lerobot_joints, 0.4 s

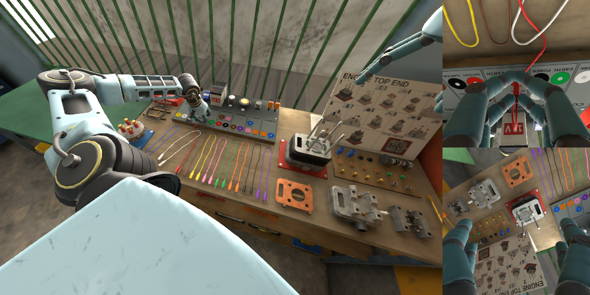R joints 126 -12 -127 22 -37 108 121, 548 -25 1228, 0 0 -100, 0 100 0, 112, tips 19 -66 131, 19 66 131, -19 66 131, -19 -66 131. L joints 106 90 -124 104 -108 57 131, 455 495 884, 31 12 -94, -35 94 1, 0, tips 19 5 132, 19 -7 132, -19 -8 131, -19 10 132. Torso joints 708. Base. Head 43 54. Camera 108 52 1398, 43 40 -81, 68 -74 0
{"right_j1.pos": 125.7, "right_j2.pos": -11.9, "right_j3.pos": -126.7, "right_j4.pos": 22.4, "right_j5.pos": -37.5, "right_j6.pos": 107.7, "right_j7.pos": 120.9, "right_grip.pos": 100, "right_thumb_x.pos": 18.6, "right_thumb_y.pos": -65.9, "right_thumb_z.pos": 131.2, "right_index_x.pos": 18.6, "right_index_y.pos": 65.7, "right_index_z.pos": 131.2, "right_middle_x.pos": -18.6, "right_middle_y.pos": 65.7, "right_middle_z.pos": 131.2, "right_ring_x.pos": -18.6, "right_ring_y.pos": -65.7, "right_ring_z.pos": 131.2, "left_j1.pos": 106.3, "left_j2.pos": 90.0, "left_j3.pos": -124.2, "left_j4.pos": 103.6, "left_j5.pos": -107.8, "left_j6.pos": 57.4, "left_j7.pos": 130.5, "left_grip.pos": 0, "left_thumb_x.pos": 18.6, "left_thumb_y.pos": 4.5, "left_thumb_z.pos": 131.7, "left_index_x.pos": 18.6, "left_index_y.pos": -6.8, "left_index_z.pos": 132.2, "left_middle_x.pos": -18.6, "left_middle_y.pos": -8.3, "left_middle_z.pos": 131.3, "left_ring_x.pos": -18.6, "left_ring_y.pos": 9.6, "left_ring_z.pos": 131.6, "t1.pos": 707.7, "forward.pos": 0.0, "left.pos": 0.0, "turn_left.pos": 0.0, "pan.pos": 42.6, "tilt.pos": 53.7}

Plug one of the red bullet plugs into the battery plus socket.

{"right_j1.pos": 124.9, "right_j2.pos": -12.9, "right_j3.pos": -126.9, "right_j4.pos": 20.3, "right_j5.pos": -37.7, "right_j6.pos": 108.5, "right_j7.pos": 120.3, "right_grip.pos": 100, "right_thumb_x.pos": 18.6, "right_thumb_y.pos": -65.8, "right_thumb_z.pos": 131.2, "right_index_x.pos": 18.6, "right_index_y.pos": 65.7, "right_index_z.pos": 131.2, "right_middle_x.pos": -18.6, "right_middle_y.pos": 65.7, "right_middle_z.pos": 131.2, "right_ring_x.pos": -18.6, "right_ring_y.pos": -65.7, "right_ring_z.pos": 131.2, "left_j1.pos": 104.9, "left_j2.pos": 81.2, "left_j3.pos": -123.7, "left_j4.pos": 91.5, "left_j5.pos": -92.7, "left_j6.pos": 65.1, "left_j7.pos": 121.6, "left_grip.pos": 0, "left_thumb_x.pos": 18.6, "left_thumb_y.pos": -3.3, "left_thumb_z.pos": 128.0, "left_index_x.pos": 18.6, "left_index_y.pos": 4.3, "left_index_z.pos": 127.2, "left_middle_x.pos": -18.6, "left_middle_y.pos": 1.5, "left_middle_z.pos": 127.1, "left_ring_x.pos": -18.6, "left_ring_y.pos": -0.3, "left_ring_z.pos": 127.5, "t1.pos": 707.5, "forward.pos": -0.1, "left.pos": 0.0, "turn_left.pos": 0.0, "pan.pos": 42.6, "tilt.pos": 53.7}
